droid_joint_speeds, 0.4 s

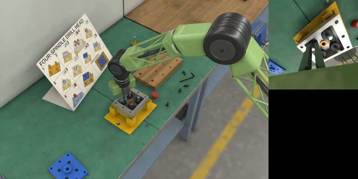R joints -4 43 88 0 49 35, 941 63 96, -1 0 -100, -51 -86 0, 11. Torso joints 572. Base. Camera 445 811 1202, 33 -57 -75, -86 -50 0

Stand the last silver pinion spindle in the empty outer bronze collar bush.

[0.00, 0.00, 0.00, 0.00, -0.01, 0.00, 0.80, 0.000, 0.000, 0.000, 0.000]
